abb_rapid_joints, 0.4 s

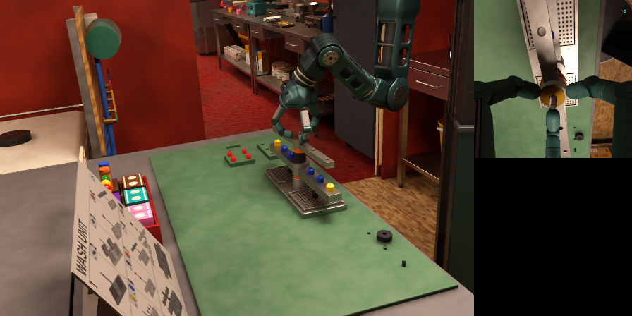R joints -45 0 132 -32 -102 -143, 331 168 1043, 1 0 -100, -99 14 -1, 35, tips 0 -26 136, 23 13 136, -22 13 136. Torso joints 830. Base. Camera 184 1394 1487, 24 -90 -37, -97 -22 -9
MoveAbsJ [-44.8,-0.3,132.5,-31.8,-102.3,-142.6], vmax, fine, tool0;
g_MoveTo 34.8;
Set_thumb [0.0,-25.7,135.7];
Set_index [22.6,13.0,135.6];
Set_middle [-21.9,12.7,135.8];
Set_torso [830.0];
Set_base [0.0,0.0,0.0];

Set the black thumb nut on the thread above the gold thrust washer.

MoveAbsJ [-44.9,1.6,134.7,-32.4,-105.8,-144.9], vmax, fine, tool0;
g_MoveTo 41.8;
Set_thumb [0.0,-28.8,136.4];
Set_index [25.4,15.0,136.5];
Set_middle [-25.5,15.0,136.4];
